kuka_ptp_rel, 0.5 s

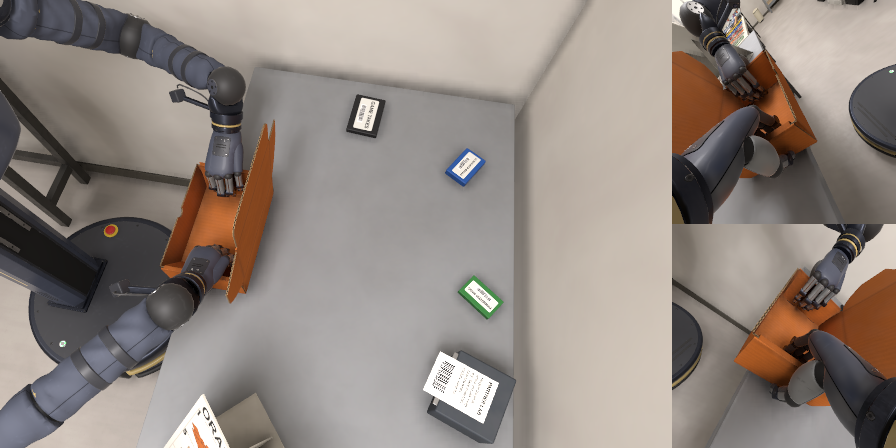R joints 51 35 -69 95 85 -58 -45, 470 -46 816, 0 4 -100, -1 100 4, 40, tips 15 19 124, 21 74 125, 3 74 125, -13 75 122, -28 77 109. L joints 22 38 -27 103 76 -82 -56, 444 169 826, 0 -2 -100, -3 100 -2, 15, tips 16 -34 122, 22 -63 124, 4 -64 124, -12 -66 121, -27 -63 109. Torso joints 698. Base. Camera 762 -294 1732, -5 41 -91, 98 18 2

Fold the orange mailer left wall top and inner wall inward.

R: PTP_REL {A1 -0.01, A2 -0.05, A3 0.01, A4 -0.18, A5 0.09, A6 -0.01, A7 -0.15}
R: GRIP(24.5)
R: SET_index({index_x -0.4, index_y 1.1, index_z 0.1})
R: SET_middle({middle_x 0.7, middle_y 0.9, middle_z -0.2})
L: PTP_REL {A1 -0.27, A2 -0.15, A3 -0.19, A4 -0.46, A5 -0.23, A6 0.39, A7 -0.47}
L: GRIP(0.0)
L: SET_thumb({thumb_x -0.6, thumb_y -1.4, thumb_z -0.2})
L: SET_index({index_x 0.0, index_y 1.0, index_z 0.4})
L: SET_ring({ring_x -0.2, ring_y 1.4, ring_z 0.0})
L: SET_little({little_x -1.0, little_y -0.4, little_z 0.0})
